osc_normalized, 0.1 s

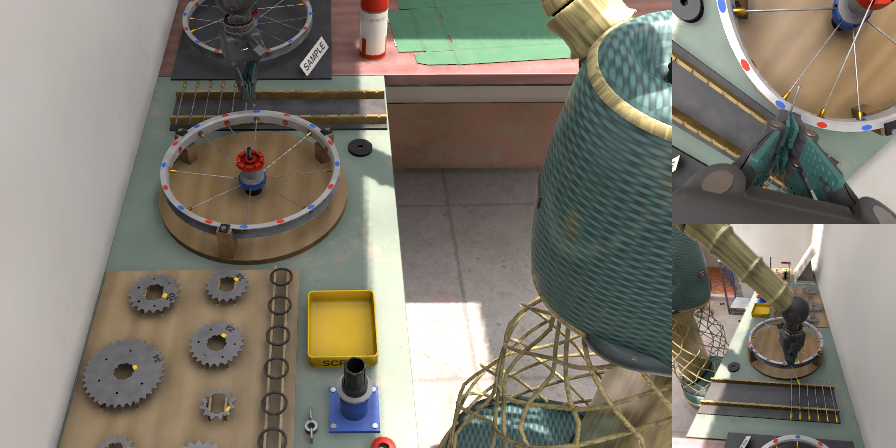R 820 -386 135, -3 6 -100, 85 53 0, 1. Base. Camera 375 948 1130, 12 -69 -72, -98 -18 0

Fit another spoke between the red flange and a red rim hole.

[0.005, 0.120, 0.017, 0.023, 0.029, 0.157, 1.00, 0.000, 0.000, 0.000]
